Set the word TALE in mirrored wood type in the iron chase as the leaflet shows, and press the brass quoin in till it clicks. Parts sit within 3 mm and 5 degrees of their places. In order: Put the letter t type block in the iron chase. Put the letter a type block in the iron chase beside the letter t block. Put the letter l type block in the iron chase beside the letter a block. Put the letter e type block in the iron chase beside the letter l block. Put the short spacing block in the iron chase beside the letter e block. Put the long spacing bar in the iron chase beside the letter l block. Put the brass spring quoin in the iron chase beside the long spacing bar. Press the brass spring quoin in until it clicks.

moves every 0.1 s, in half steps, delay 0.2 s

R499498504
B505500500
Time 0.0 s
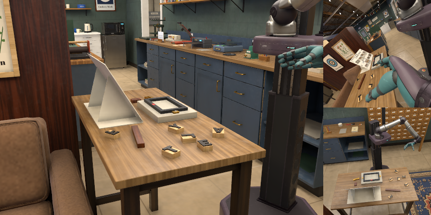C516 R600541496406532495493496600096t515488623i521606624m504606625r487607622l472604602e657469535

B517500500
R498500501 B533500500
B546500500
B552500500
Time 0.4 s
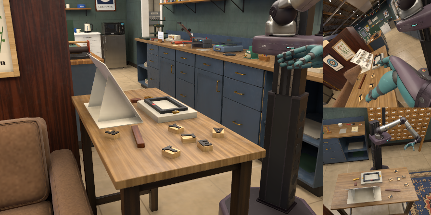C516 R596540492405532495493496600096t515488623i521606624m504606625r487607622l472604602e653469531

B550500500
B540500501
B525500501
hold
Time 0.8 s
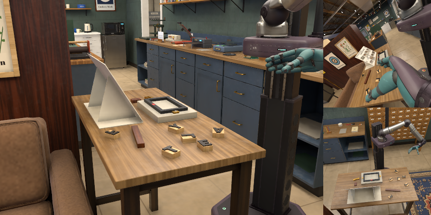C516 R580541475406533495493495600096t515488623i521606624m504606625r487607622l472604602e639469516

hold
hold
hold
hold
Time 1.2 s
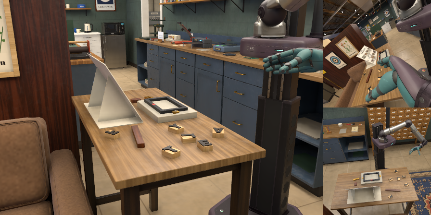C516 R581540476406532495493496600096t515488623i521606624m504606625r487607622l472604602e638469515

hold
hold
hold
hold
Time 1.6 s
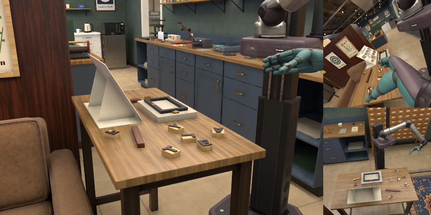C516 R580541475406532495493495600096t515488623i521606624m504606625r487607622l472604602e637469515

Ri499500500m500496500
Ri497500500m500476497r500484501l500495502
Ri496500500m501449480r500456492l502471507
Ri495500500m502445456r502438465l506442491
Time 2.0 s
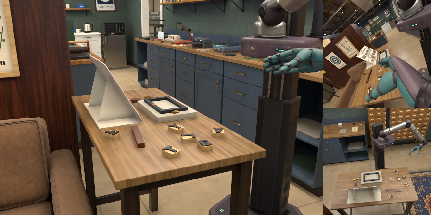C516 R580541475406532495493495600095t515488623i519606624m504590624r487597623l472601604e637469515

Rm502466457r503452448l507442463
Rm501488473r502478457l505467455
Rr501497480l501493467
Rm500499495r500500495l500500489
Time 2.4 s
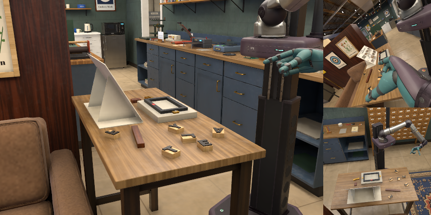C516 R580541475406532495493495600072t515488623i515605624m506545580r490539574l479538573e637469515

Rt500501501i500498501r500501496l500500495
R491506503492500498500t500512502i500483502
R478520504481500492500t500511501
R459538505460506486500t500513501i500487500
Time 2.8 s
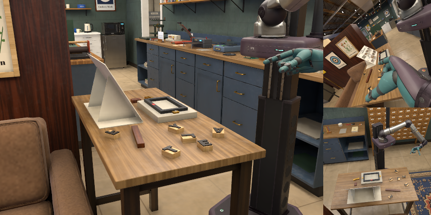C516 R580541475406533495493496600067t515490624i515600625m506544575r490540567l478539560e637469515

R443554504437514481500i500498499
R431564500414528481500i500499500
R425570499400540479500t500503498
R426570497392554478500t500501500i500492500m500500499r500500499l501500499
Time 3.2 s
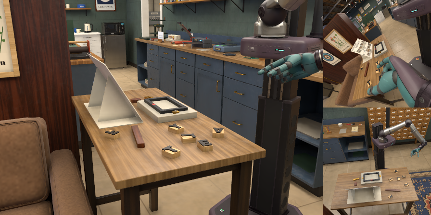C516 R572549475408538490500525597048t515504625i515588625m506544575r490540566l478539560e631465515

R426568497392564478500t500516500i501478498m500500497r500500497l501501498
R428568497392572476500t500507500i500494500m500500499r500500499l501500500
R428566497397576476500t500499499i500508500m500500501r500500501l500500501e422468517
R429564500399578474500
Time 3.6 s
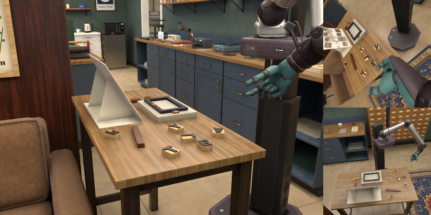C516 R560561474410543496533573560030t515514625i516573625m506544573r490540564l479539558e619459517

R429562500401582475500
R429560500404584478500i500503500
R429556500406588480500
R429550502411592484500
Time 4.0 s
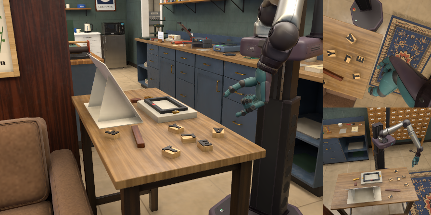C516 R549572474418556508556583494044t515507624i515587625m506544574r490540566l479539560e606455520

R430546504413596485500
R432540505419600486500
R433536507420602487500
R435532508424604488500
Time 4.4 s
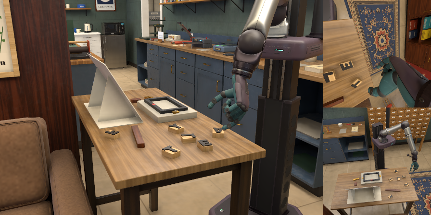C516 R537582475433571520536555424044t515507624i515587625m506544574r490540566l479539560e595456521

R438530511427606487500
R442528512429608485500e457532498
R442524512430608483500e457532498
R446522513432606484500e456532500
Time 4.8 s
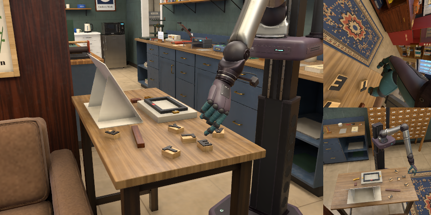C516 R528587475452585522484517403044t515507624i515587625m506544574r490540566l479539560e587460521

R448520514434604483500
R452518515436602483500
R454516516436598483500
R458516517440594484500
